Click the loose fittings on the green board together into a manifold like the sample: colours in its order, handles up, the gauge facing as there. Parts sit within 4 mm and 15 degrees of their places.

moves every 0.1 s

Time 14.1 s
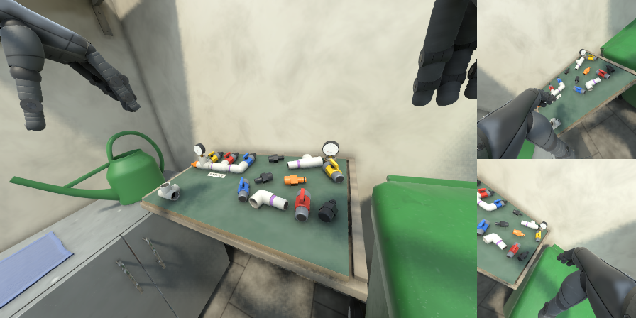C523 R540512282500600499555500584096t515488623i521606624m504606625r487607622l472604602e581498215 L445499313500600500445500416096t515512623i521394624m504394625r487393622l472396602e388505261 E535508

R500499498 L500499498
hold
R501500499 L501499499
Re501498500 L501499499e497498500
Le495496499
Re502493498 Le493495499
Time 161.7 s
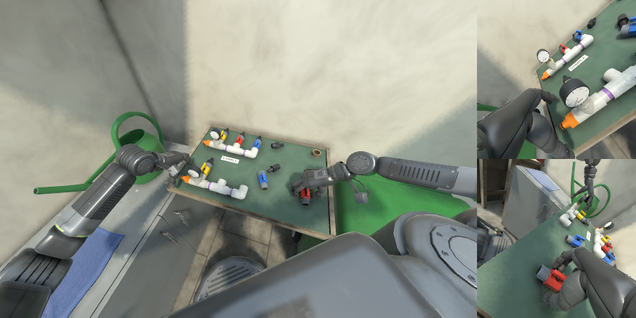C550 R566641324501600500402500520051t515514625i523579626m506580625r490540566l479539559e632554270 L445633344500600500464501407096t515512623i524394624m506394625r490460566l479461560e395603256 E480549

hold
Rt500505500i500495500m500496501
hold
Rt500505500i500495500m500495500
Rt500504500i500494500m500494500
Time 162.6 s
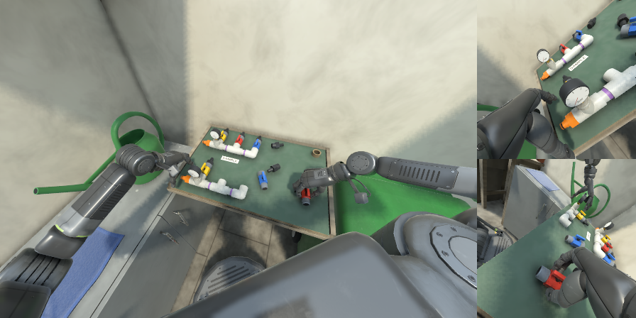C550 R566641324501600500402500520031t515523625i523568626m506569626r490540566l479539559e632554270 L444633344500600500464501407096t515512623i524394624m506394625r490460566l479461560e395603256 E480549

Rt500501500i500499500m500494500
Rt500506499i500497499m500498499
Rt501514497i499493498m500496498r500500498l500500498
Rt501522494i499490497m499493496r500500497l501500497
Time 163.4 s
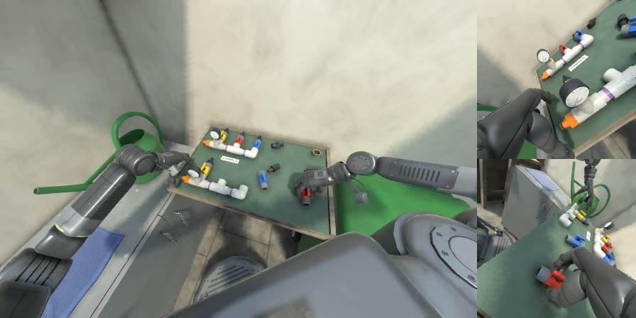C550 R566641324501600500402500520027t515525624i524566625m506567625r490540561l479540555e632554270 L445633344500600500464501407096t515512623i524394624m506394625r490460566l479461560e395603256 E480549

Rr500500497l500500498
Rt503526492i498486496m500488496l500500498 L499498499
R499495500t504534487i498481494m500484493r500501498l500501498 L501495498
R497490501t504536486i498481493m499483493 L503490495
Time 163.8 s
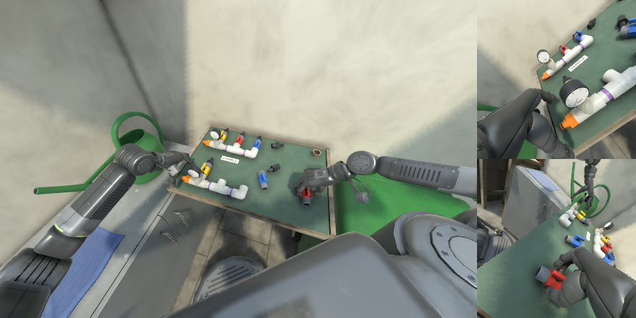C550 R566640324501600500402500520026t515525624i524565626m507566625r490541558l479540552e632554270 L445632343500600500464500407096t515512623i524394624m506394625r490460566l479461560e395603256 E480549

R489483503500501500500r500501498l500501499 L506482492500499500500
R479480506r499501499l500501499 L508475489500498500500e497492503
R468480510500502500500e496503519 L510471486500497500500e497490505
R460481514500502500500r500501499 L510470485
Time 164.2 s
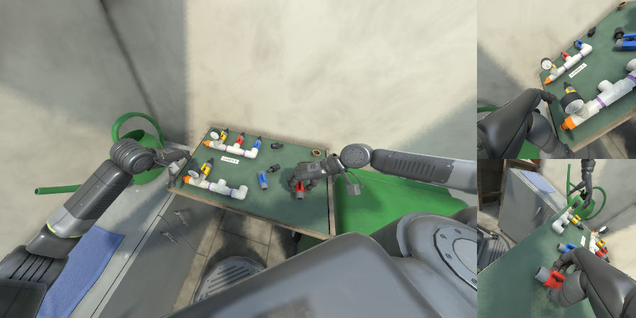C549 R556633327500600500402500522026t515525624i524565625m506566625r490542557l478542551e631555273 L449623338500600501467501406096t515512623i524394624m506394625r490460566l479461560e393601257 E480549

R455482516500502500500 L511470485499498500500
R453482516500502500500 L512470485499497499500
R454483515500503500500 L514474483500497499500
R454483515500503500500 L516478479500497500500
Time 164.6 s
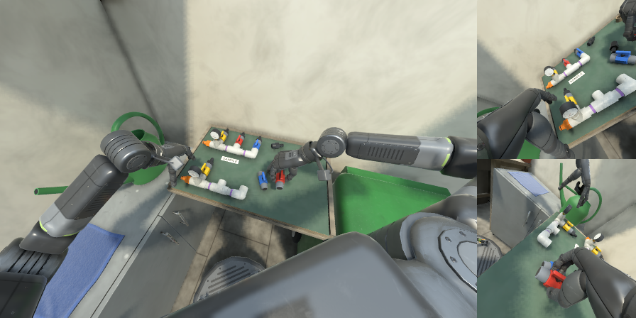C550 R538627334501600500403501525026t515525624i524565625m506566625r490542556l478542551e625555289 L454611331501600501471501404096t515512623i524394624m506394625r490460566l479461560e394598260 E480549

R454487514500503500500 L518486476500496500500
R454491515501503500500 L520492474500496500500
R453497516501503500500 L521500473499496500500
R453502516500503500500e464497542 L521507474499496500500
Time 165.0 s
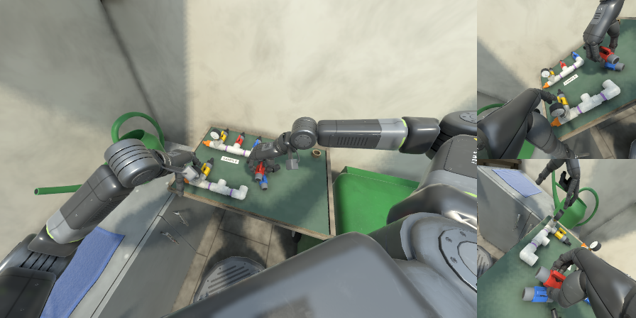C550 R519624341501600500404501529026t515525624i524565625m506566625r490542556l478542551e614555307 L463609321500600500476500403096t515512623i524394624m506394625r490460566l479461560e397599262 E480549

R453507515500503500500 L519515476500496500500
R454508515501503500500 L516520479500496500500
R453509515501503501500 L514524482500497500500
R455509515501503501500 L512528484500498500500
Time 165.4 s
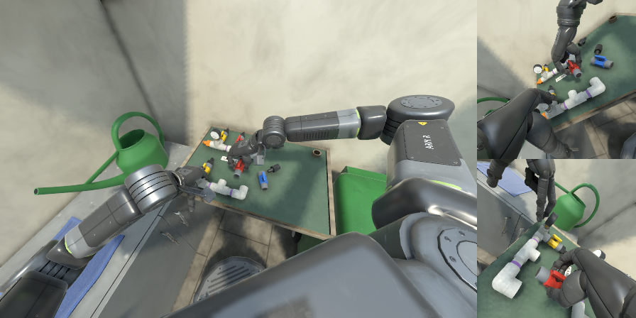C550 R500628347501600500406501533026t515525624i524565625m506566625r490542556l478542551e597556323 L470618313500600500482500402096t515512623i524394624m506394625r490460566l479461560e401605260 E480549

R461513512t505536485i496481493m500484493r499501500 L511531485500498500500
R469516509500502500500 L510531485500498500500
R481520505 L509531486500498500500
R492522502 L509530488500498500500
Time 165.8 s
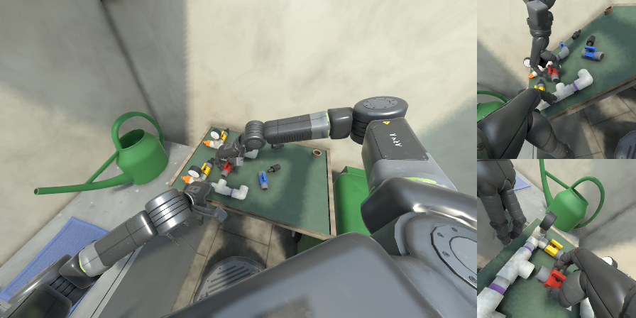C550 R489636351501600499406501535026t516525624i522566625m506566625r490543556l478542551e584560329 L474631308500600500484500401096t515512623i524394624m506394625r490460566l479461560e403612253 E480549

R498518500 L507529492
R500512499e497504501 L505525496e501506490
R500506499 L503518501e500502495
L502510505
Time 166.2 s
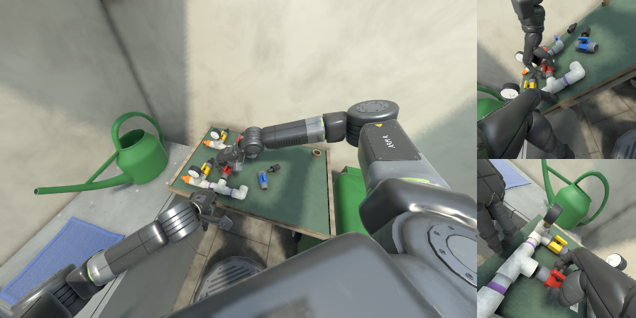C550 R489641351501600500406501535026t516525624i522566625m506566625r490543556l478542551e582563330 L476641307500600500485500401096t515512623i524394624m506394625r490460566l479461560e404615249 E480549

R500499499 L502504506
L501501505
hold
hold
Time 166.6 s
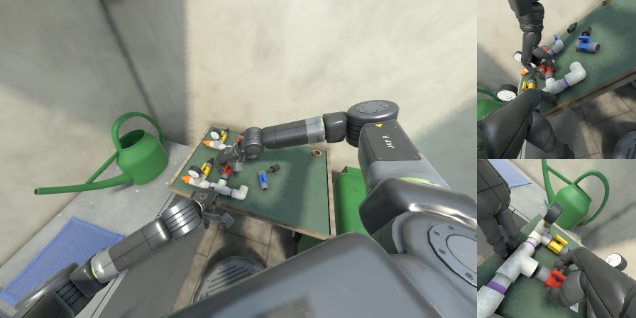C550 R489641351501600500406501535026t516525624i522566625m506566625r490543556l478542551e582563330 L477642309500600500485500401096t515512623i524394624m506394625r490460566l479461560e405616249 E480549

hold
R499499497501498500500 L500499499
R499499496501496500500
R499499494500496500500
R498499493500496500500t503535486i499480493 L500499499500499500500
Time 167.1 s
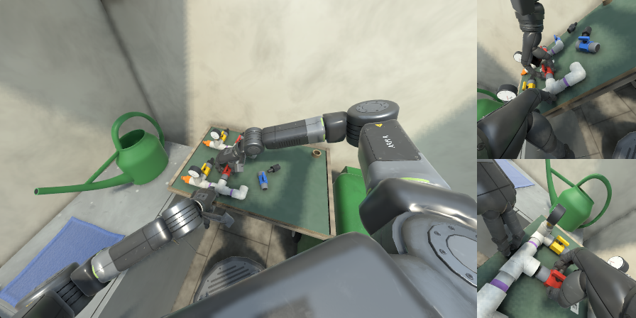C550 R489641350501600500405501531026t516525624i522566625m506566625r490543556l478542551e582563330 L477642309500600500485500401096t515512623i524394624m506394625r490460566l479461560e405616249 E480549

R497499492 L501498499
R497499492
R497499491 L501499500
R497500490
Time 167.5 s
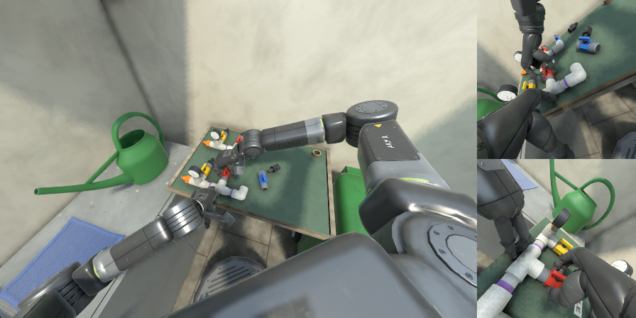C550 R488641347501600500404501529026t515525624i524565625m507566625r490543556l478542551e582563330 L477642309500600500486500401096t515512623i524394624m506394625r490460566l479461560e406616250 E480549

R497500491
R498500493
R499500495
hold
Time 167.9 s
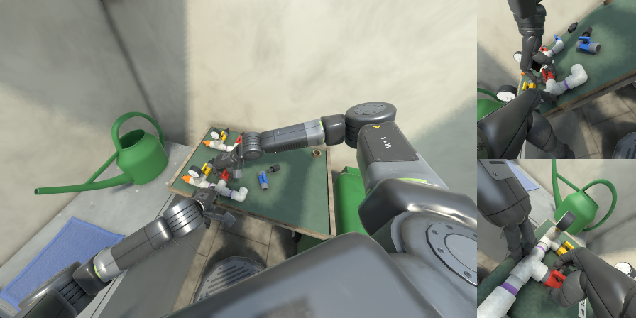C550 R487641345501600500404501529026t515525624i524565625m507566625r490543556l478542551e582564330 L477642309500600500486500401096t515512623i524394624m506394625r490460566l479461560e406616250 E480549

R500499498
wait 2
Rt502519495i498490497m500491497
Rt500501500i500499500m500499500 Li500499500
Rt500499500i500501500m500501500
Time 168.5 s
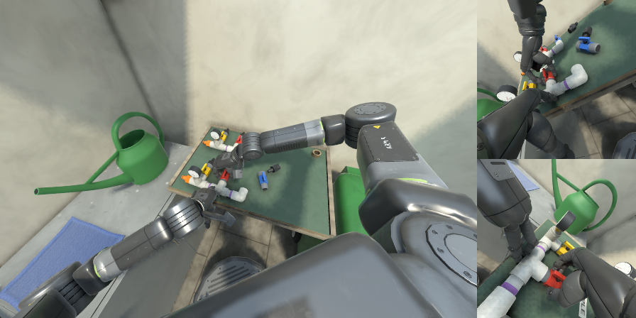C550 R487641345501600500404501529027t515524625i524566626m507567626r490543556l478542551e582564330 L477642309500600500486500401096t515512623i524395624m506394625r490460566l479461560e406616250 E480549

Rt500499500i500501500m500502500
Rt500499500i500502500m500502500
Rt500498500i500502500m500502500
Rt500493499i500508499m500507499r500499502l501498502
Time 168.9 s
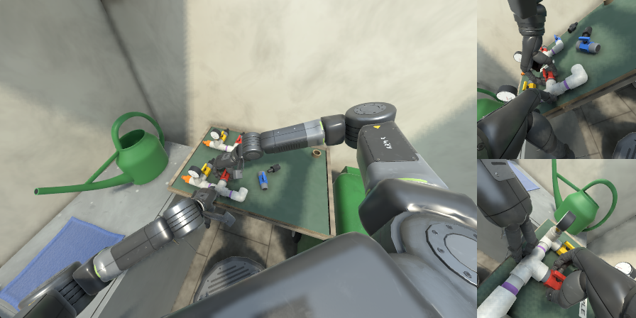C550 R487642345501600500404501529033t515521625i524569626m507570626r490543556l478542551e582564330 L477642309500600500486500401096t515512623i524395625m506394625r490460566l479461560e406616250 E480549

Ri500508500m500508500r500498506l501497503
Rt500496500r500499505l500498505
hold
R499496499r500500502l500500502
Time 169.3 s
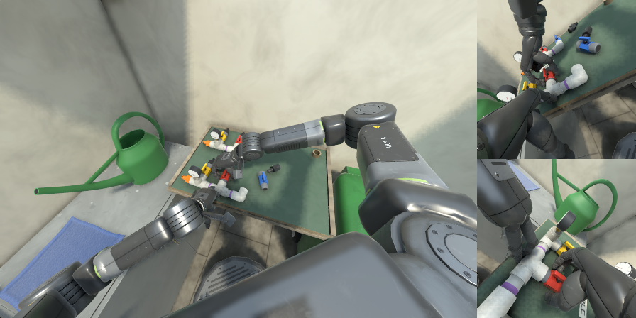C550 R487642345501600500404501529046t515516624i524576626m507577626r490541562l478539556e582564330 L477642309500600500486500401096t515512623i524395625m506394625r490460566l479461560e406616250 E480549

R499492499t500501500r500500502l501500502
R500484499t500498500i500503500m500503500r500500502
R501475499r500500502l501500502
R507469499500498500500r500500502
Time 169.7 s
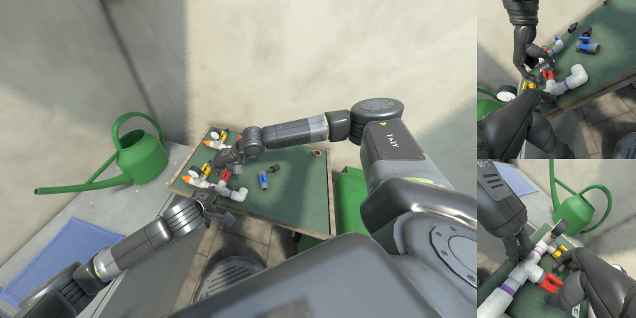C550 R487634345501600500404501529050t515515624i524579626m507580626r490541564l479539558e583561330 L477642309500600500486500401096t515512623i524395625m506394625r490460566l479461560e406616250 E480549

R515469499500495500500l500500502
R527474500500492500500r500499501
R538483501500489500500
R546492501499487500500e537492478
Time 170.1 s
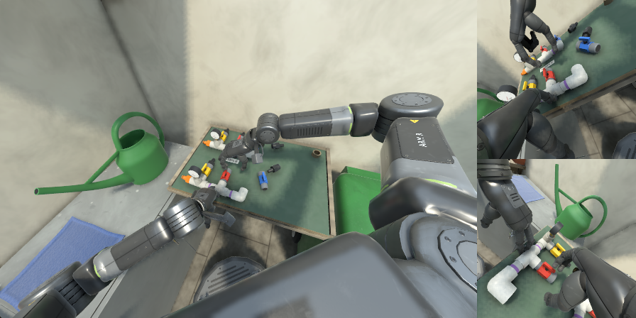C550 R500625345500600501401500517051t515514624i524579626m507580626r490540566l478539560e594555325 L477642309500600500486500401096t515512623i524395625m506394625r490460566l479461560e406616250 E480549

R551497502499486500500
R550501502500485500500
R548502502500485500500
R539502501500488500500
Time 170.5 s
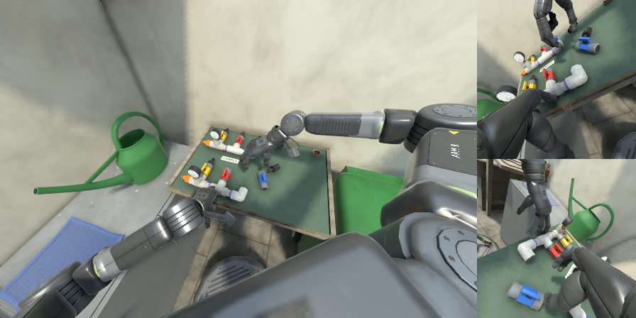C550 R520625346500600500400500497051t515514624i524579626m507580626r490540566l478539560e607556314 L477641309500600500486500401096t515512623i524395625m506394625r490460566l479461560e406616250 E480549

R528501501500491500500
R516501500
R506500501500498499500
R500500500500499499500
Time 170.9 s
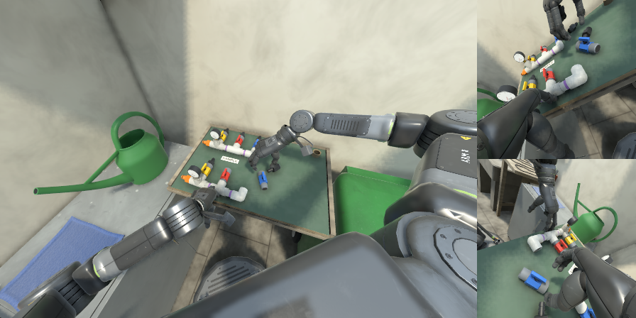C550 R526626347500600500400500490051t515514624i524579626m507580626r490540566l478539560e611557311 L477641309500600500486500401096t515512623i524395625m506394625r490460566l479461560e405616250 E480549

hold
R499499499
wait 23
R500502497
R500505493
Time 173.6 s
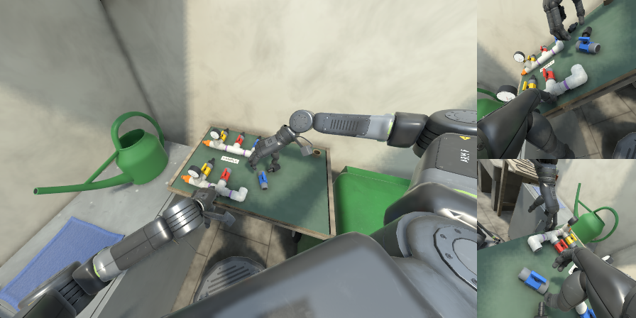C550 R526626346500600500400500490051t515514624i524579626m507580626r490540566l478539560e611557311 L477641309500600500486500401096t515512623i524395625m506394625r490460566l479461560e406616250 E480549

R500511488
R501515486
R501519487
R500521490e500502500
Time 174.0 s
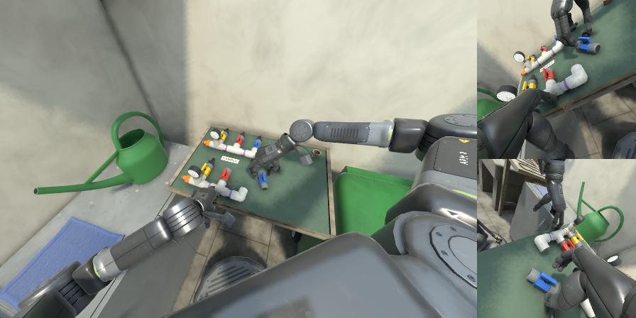C550 R527633342500600500400500490051t515514624i524579626m507580626r490540566l478539560e612558309 L477641309500600500486500401096t515512623i524395625m506394625r490460566l479461560e406616250 E480549

R499520495
R499518498500501500500
R500513499
R500507499
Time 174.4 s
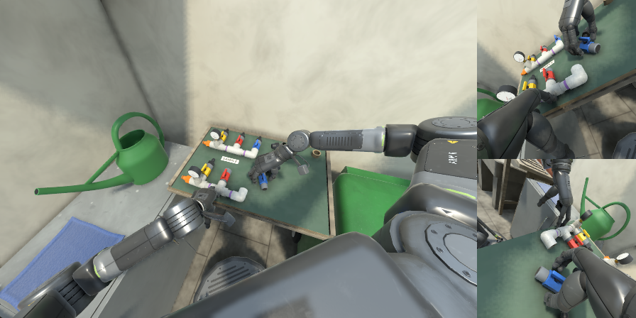C550 R527641340500600500400500491051t515514624i524579626m507580626r490540566l478539560e611560310 L477642309500600500486500401096t515512623i524395625m506394625r490460566l479461560e406616250 E480549

hold
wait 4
R499499500
hold
hold
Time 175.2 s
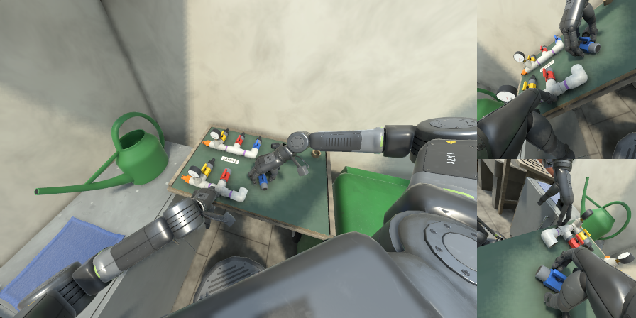C550 R527642340500600500400500491051t515514624i524579626m507580626r490540566l478539560e611561311 L477642309500600500486500401096t515512623i524395625m506394625r490460566l479461560e406616250 E480549

R499499499
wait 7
Rt500504500i499495500m499495500
Rt500505500m499494500
Rt500505500i500494500m500494500
Rt500504500i500494500m500494500
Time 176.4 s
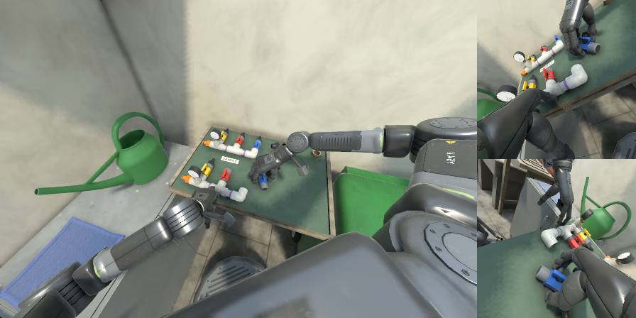C550 R527642340500600500400500491041t515518624i523574626m506574626r490540566l478539560e611561311 L477642309500600500486500401096t515512623i524395625m506394625r490460566l479461560e406616250 E480549

Rt500504500i500494500m500494500
Rt500504500i500494500m500494500
Rt500504500i500493500m500494500
Rt500504500i500493500m500494500
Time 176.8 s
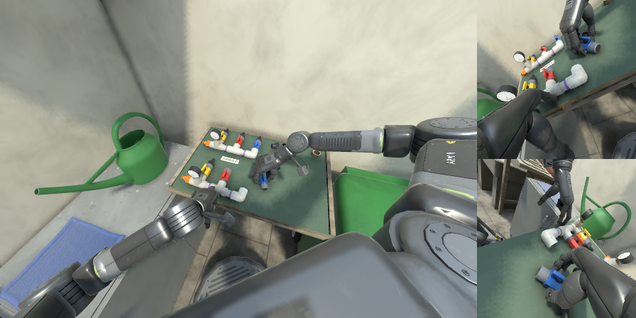C550 R527642340500600500400500491030t515522625i524567626m506567626r490540566l478539560e611561311 L477642309500600500486500401096t515512623i524395625m506394625r490460566l479461560e406616250 E480549

Rt500502499i500498499m500498499
Rt501511498i499496498m500496498r500500499l501501498
Rt501519495i499493497m500494496r500500497l501500497
Rt502522494i499490497m500491496l501500497
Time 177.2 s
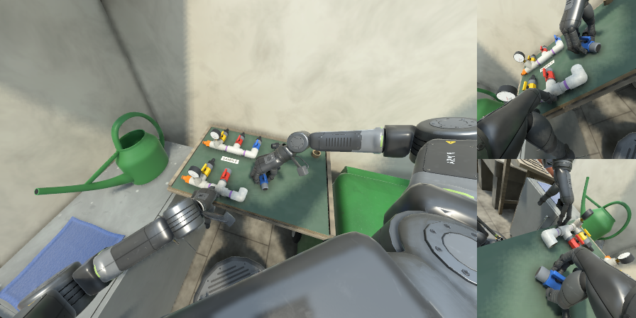C550 R527642340500600500400500491027t515523624i524565625m506566625r490540564l479539558e611561311 L477642309500600500486500401096t515512623i524395625m506394625r490460566l479461560e406616250 E480549

Rr500500497l501500497
Ri498489497m499490497r500500497
Rl500500498
Rr500500497l500500498
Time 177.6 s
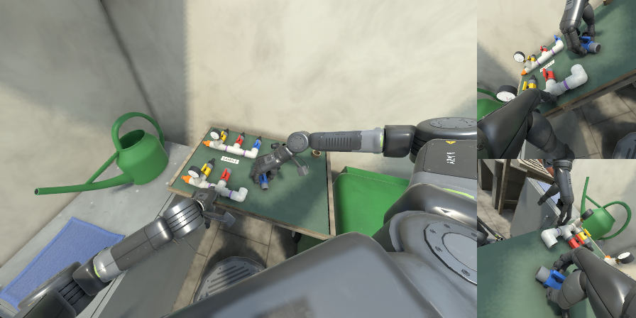C550 R527642340500600500400500491027t515524624i523566625m506566625r490540561l479539555e611561311 L477642309500600500486500401096t515512623i524395625m506394625r490460566l479461560e406616250 E480549

hold
Rr500501497l500501498
hold
hold
Rr500501499l500501499
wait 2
Rt501520495i499489497r500501499l500501499
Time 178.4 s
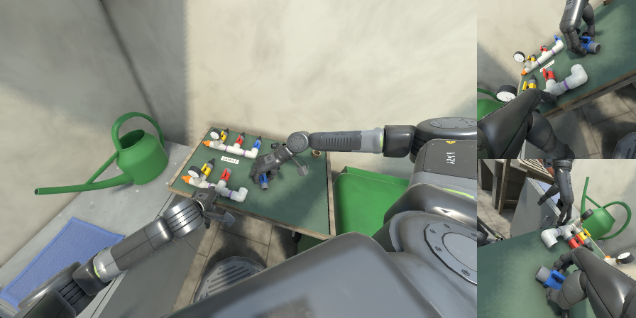C550 R527642340500600500400500491027t515524624i523566625m506566625r490542557l478541552e611561311 L477642309500600500486500401096t515512623i524395625m506394625r490460566l479461560e406616250 E480549

hold
hold
hold
R499494499t502524493i498487496m500489495r499501500 L500499496
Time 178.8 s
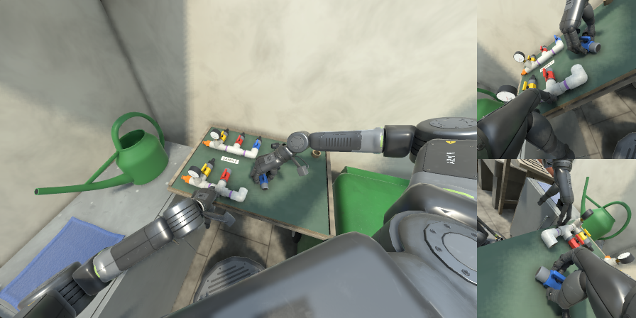C550 R527642340500600500400500491027t515524624i524565625m506565625r490542556l478542551e611561311 L477642309500600500486500401096t515512623i524395625m506394625r490460566l479461560e406616250 E480549

R497489499500501500500t504533488i498483494m500484493 L501499492
R491484500500506500500t504535487i498482494m499484493 L507499488
R484481500500512500500t504536487i498482494m499483493 L514499485500499500500
R476482500500519500500 L521499483
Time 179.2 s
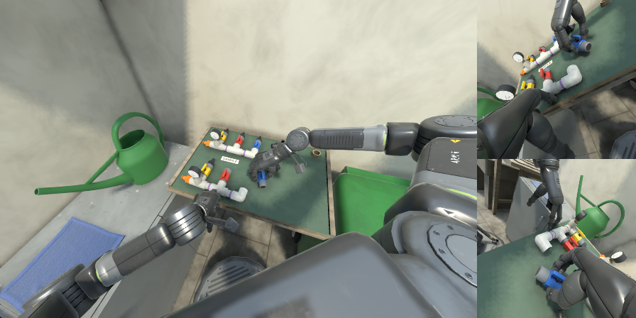C550 R523636341500600500400500499026t515524624i524565625m506565625r490543556l478542551e611559311 L480642305500600500487500401096t515512623i524395625m506394625r490460566l479461560e408618249 E480549

R471485500500523500500 L526499484500498500500
R471491500500522500500 L529500486
R475499500500519500500e485499514 L530500488500498500500
R483510500500513500500 L526499492
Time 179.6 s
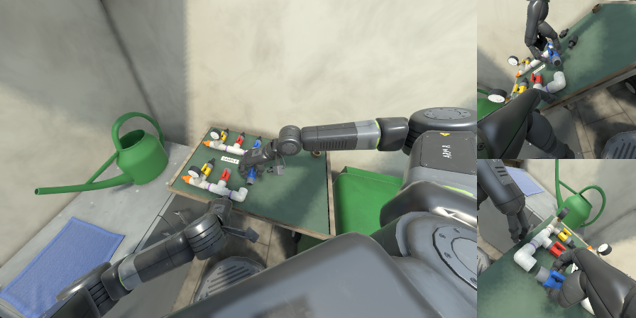C550 R513633341500600500404500529026t515524624i525565625m507565625r489543556l478542551e606558316 L492642300500600500489500401096t515512623i524395625m506394625r490460566l479461560e419622251 E480549

R491518500500507500500 L520499497e520503510
R497519500500503500500 L513499501e512500509
R499513500 L507500503
R499506499 L503499502
